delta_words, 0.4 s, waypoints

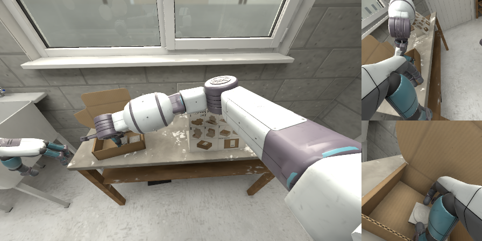R -330 566 436, 1 100 0, -30 1 95, 32, tips 24 22 136, 25 92 135, 9 56 79. L -504 455 232, 0 100 0, -84 0 -54, 70, tips 21 -13 153, 30 -104 155, 6 -104 155. Base. Head -24 43. Camera 1361, 0 68 73, 100 0 0

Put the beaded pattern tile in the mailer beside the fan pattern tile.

R down 14 ccw 1 close 16t500507499i501494498m500500500 L near 1 tipaway 0 close 1t500499500i500500500m500500500 B500500500
